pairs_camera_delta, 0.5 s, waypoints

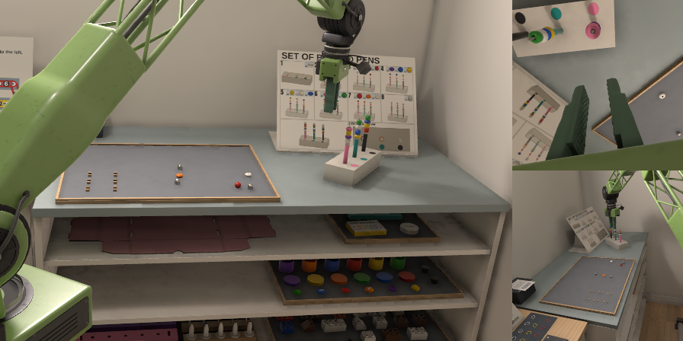R 187 -149 1597, -7 93 36, -37 31 -88, 24. Base. Camera 579, 8 -93 -35

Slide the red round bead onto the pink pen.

position x=-147 y=+96 z=-70 rotation rx=-0.4 ry=+1.5 rz=+0.7 | base forward=+0 left=+0 turn_left=+0.0
